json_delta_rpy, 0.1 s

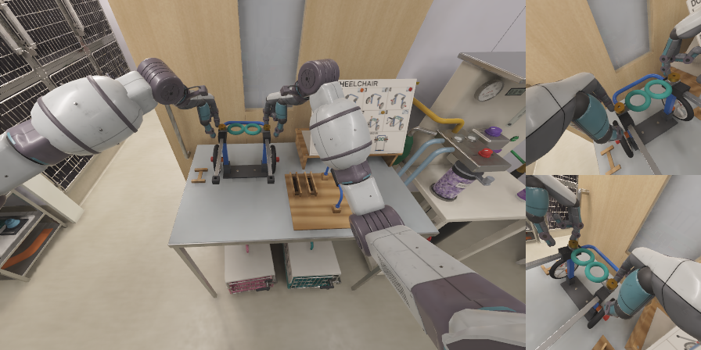R 747 -65 1128, -6 19 -98, 90 43 3, 32, tips 21 24 153, 21 99 155, 9 54 93. L 748 147 1133, 1 -20 -98, -99 15 -4, 24, tips 21 -24 153, 23 -84 153, 8 -54 93. Head -3 47. Camera 121 2 1537, 68 -4 -73, -5 -100 0

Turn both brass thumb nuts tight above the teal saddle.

{"right": {"position": {"x": 2.9, "y": 11.2, "z": 0.0}, "rotation": {"roll": 0.0, "pitch": 0.0, "yaw": -0.1}, "grip": 0.21, "index": {"index_x": 0.0, "index_y": -1.8, "index_z": -0.7}}, "left": {"position": {"x": -1.1, "y": 12.1, "z": 0.0}, "rotation": {"roll": 0.0, "pitch": 0.0, "yaw": -0.1}, "grip": 0.26}}
